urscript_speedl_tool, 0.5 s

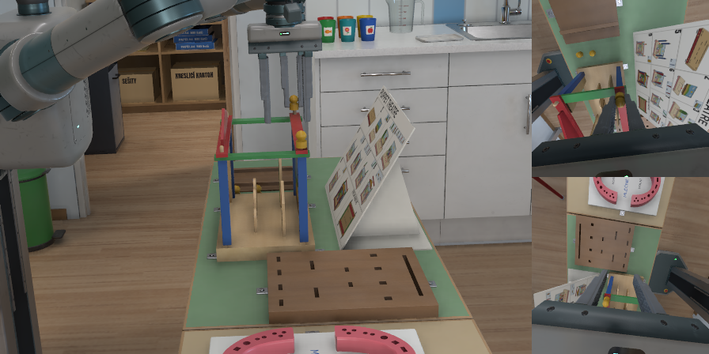R 25 352 1435, 0 100 0, -100 0 -1, 60. L 49 424 1850, 1 96 -27, 100 0 2, 21. Base. Camera 660, -1 31 95, 100 4 0

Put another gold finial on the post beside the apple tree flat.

speedl(in_tool([0.000, 0.001, 0.000, 0.00, 0.00, 0.00]), a=5) # right
rq_move(136) # right
speedl(in_tool([0.005, 0.000, 0.013, 0.00, 0.00, 0.00]), a=5) # left
rq_move(187) # left
set_base([0.000, 0.000, 0.000])
